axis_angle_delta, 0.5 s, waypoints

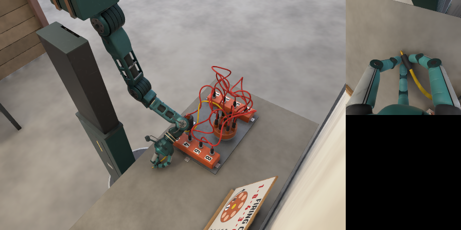R -43 -287 21, -49 5 -87, 87 -9 -49, 15, tips 0 -14 153, 20 12 153, -9 5 149. Base. Camera -409 -846 1180, 43 48 -77, 67 -73 -8

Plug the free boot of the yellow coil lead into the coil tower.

position: 0.0 0.0 0.0; gripper: 0.0; thumb: 0.0 0.4 -0.1; index: -1.4 -0.8 -0.4; middle: 2.1 -1.2 -1.9
base: 0.0 0.0 0.0
